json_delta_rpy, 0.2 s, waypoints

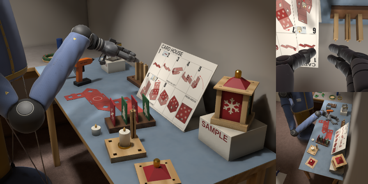R 683 342 202, 60 65 -46, -74 68 0, 30, tips 0 -27 176, 15 25 178, -15 25 178. Base. Camera 1301 -1001 644, -37 84 -39, 92 40 -1

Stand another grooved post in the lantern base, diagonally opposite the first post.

{"arm": {"position": {"x": -23.6, "y": 57.9, "z": -12.0}, "rotation": {"roll": 0.1, "pitch": 0.0, "yaw": 1.0}, "thumb": {"thumb_x": 0.0, "thumb_y": 0.5, "thumb_z": -0.1}, "index": {"index_x": 0.0, "index_y": 0.5, "index_z": 0.0}, "middle": {"middle_x": 0.0, "middle_y": 0.1, "middle_z": -0.1}}}
